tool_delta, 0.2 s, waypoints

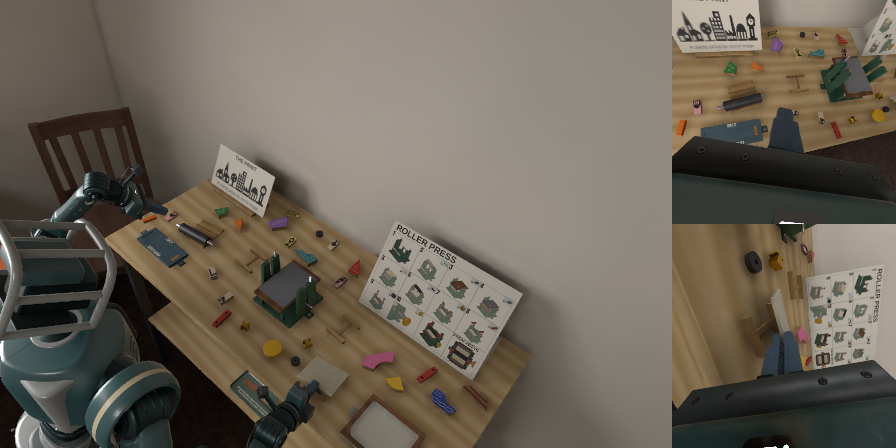R 2 1235 647, 46 42 79, 22 -91 35, 4. L -466 1020 1085, 62 71 33, 47 0 -88, 0. Base. Camera 1298, 3 69 72, 100 -5 0

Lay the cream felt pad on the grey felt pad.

R501527490499500501496 L500500501500500501500 B500501500
